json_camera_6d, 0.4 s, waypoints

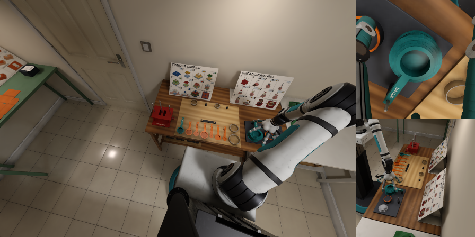R 632 97 908, 0 47 88, -84 -47 25, 158, tips 0 -90 147, 108 -35 133, 53 72 147, -52 72 147, -112 -36 130. Base. Camera 964, 0 -47 -88
{"arm": {"position": [0.632, 0.097, 0.908], "rotation": [-0.535, 0.745, -0.399, -0.845, -0.472, 0.252], "gripper": 0.158, "thumb": [0.000, -0.090, 0.147], "index": [0.108, -0.035, 0.133], "middle": [0.053, 0.072, 0.147], "ring": [-0.052, 0.072, 0.147], "little": [-0.112, -0.036, 0.130]}, "base": [0.000, 0.000, 0.000]}

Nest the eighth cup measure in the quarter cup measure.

{"arm": {"position": [0.627, 0.091, 0.899], "rotation": [-0.528, 0.752, -0.395, -0.849, -0.468, 0.245], "gripper": 0.151, "thumb": [0.000, -0.082, 0.147], "index": [0.113, -0.036, 0.129], "middle": [0.049, 0.066, 0.147], "ring": [-0.049, 0.067, 0.147], "little": [-0.113, -0.037, 0.130]}, "base": [0.000, 0.000, 0.000]}
